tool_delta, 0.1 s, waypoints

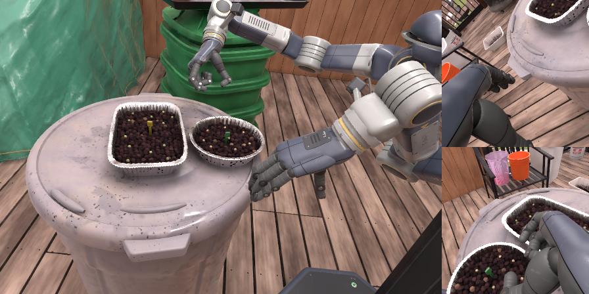R 22 352 721, 41 74 -53, -79 1 -61, 29, tips 15 16 107, 16 77 107, 7 44 74, -10 40 66, -21 39 59. L 158 364 385, 0 100 0, 100 0 -5, 96, tips 15 12 123, 21 -106 124, 4 -106 125, -13 -107 122, -28 -104 102. Camera 1327, 6 59 80, 99 -11 0

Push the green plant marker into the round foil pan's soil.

R501500495500500500499t500500500i500500500m500500499r500500500l499500500 L500500500500500500500
